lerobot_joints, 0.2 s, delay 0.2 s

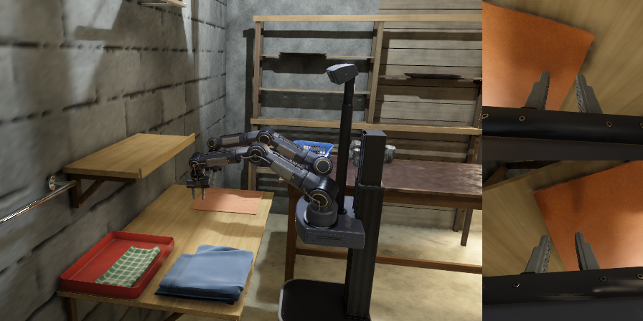R joints -9 65 -35 40 31 77 -92, 681 -190 56, 7 31 -95, -98 21 0, 32. L joints -18 70 -25 37 21 73 -75, 681 40 54, 6 -30 -95, 98 20 0, 34. Torso joints 417. Base. Camera 172 1816 770, 15 -95 -27, -99 -17 2
{"right_j1.pos": -8.7, "right_j2.pos": 64.9, "right_j3.pos": -35.4, "right_j4.pos": 39.9, "right_j5.pos": 30.7, "right_j6.pos": 77.1, "right_j7.pos": -91.6, "right_grip.pos": 29, "left_j1.pos": -18.4, "left_j2.pos": 69.6, "left_j3.pos": -25.1, "left_j4.pos": 37.3, "left_j5.pos": 21.3, "left_j6.pos": 72.5, "left_j7.pos": -75.3, "left_grip.pos": 31, "t1.pos": 417.0, "forward.pos": 0.0, "left.pos": 0.0, "turn_left.pos": 0.0}

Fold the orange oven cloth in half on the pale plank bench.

{"right_j1.pos": -7.1, "right_j2.pos": 67.3, "right_j3.pos": -34.6, "right_j4.pos": 38.9, "right_j5.pos": 30.9, "right_j6.pos": 75.5, "right_j7.pos": -92.4, "right_grip.pos": 29, "left_j1.pos": -16.9, "left_j2.pos": 72.0, "left_j3.pos": -24.6, "left_j4.pos": 36.2, "left_j5.pos": 21.4, "left_j6.pos": 71.1, "left_j7.pos": -76.2, "left_grip.pos": 31, "t1.pos": 417.0, "forward.pos": 0.0, "left.pos": 0.0, "turn_left.pos": 0.0}
